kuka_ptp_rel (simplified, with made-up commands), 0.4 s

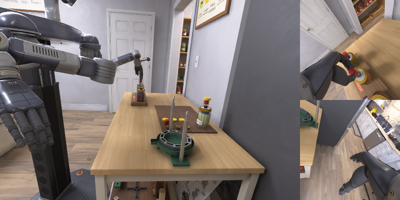R joints -11 78 84 131 -47 -107 -92, 321 -397 209, 0 0 -100, 96 -30 0, 96, tips 15 -12 123, 21 106 124, 4 106 125, -13 107 122, -28 104 102. L joints 100 72 -66 89 37 -99 72, 296 665 220, 9 -4 -100, 15 -99 5, 18, tips 15 -28 125, 24 -61 126, 7 -61 125, -10 -42 56, -22 -42 51. Torso joints 592. Base. Camera 661 -646 406, -19 94 -28, 98 21 5

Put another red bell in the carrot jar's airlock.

L: PTP_REL {A1 0.11, A2 -0.67, A3 -0.41, A4 0.21, A5 -0.53, A6 0.35, A7 0.22}
L: GRIP(2.8)
